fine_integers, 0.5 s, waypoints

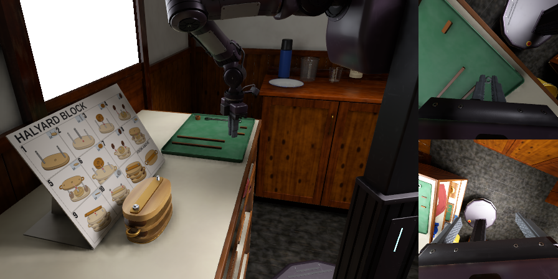R 456 -165 1243, 0 0 -100, 0 -100 0, 110. L 275 351 931, 1 0 -100, -97 -24 -1, 12. Base. Camera -689 613 1371, 89 -16 -42, -18 -98 0
45615,-16457,124261,31404,-15,-33,11000,27517,35066,93075,-24690,19336,-109,1197,0,0,0

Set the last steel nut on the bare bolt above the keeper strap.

45735,-16515,124209,31413,-15,-22,11000,18981,43177,95370,-29626,10494,-37,0,5,-3,-1
